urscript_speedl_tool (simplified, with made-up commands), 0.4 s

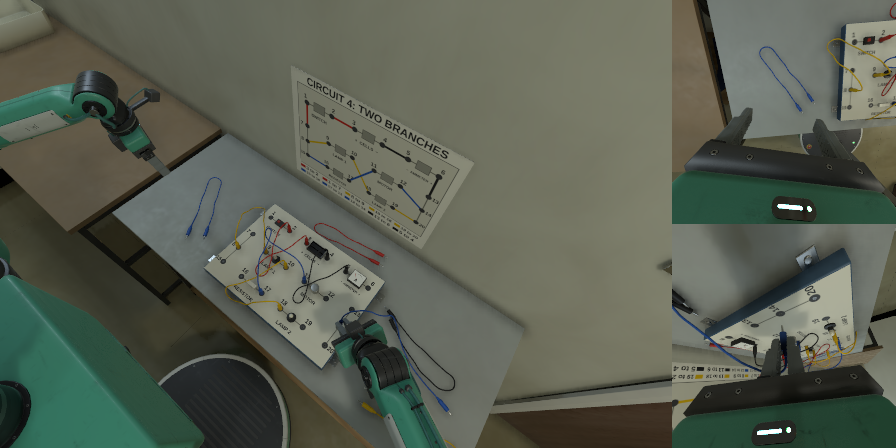R 67 806 211, -32 74 59, -88 1 -48, 10. L -430 643 588, 14 98 11, 61 0 -79, 90. Base. Camera 898, 5 84 53, 100 -6 0

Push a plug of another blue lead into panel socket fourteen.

right: speedl(in_tool([0.035, 0.000, 0.034, 0.01, 0.01, -0.01]), a=5)
right: rq_move(254)
left: speedl(in_tool([0.000, 0.000, 0.000, 0.00, 0.00, 0.00]), a=5)
left: rq_move(45)
set_base([0.000, 0.000, 0.000])
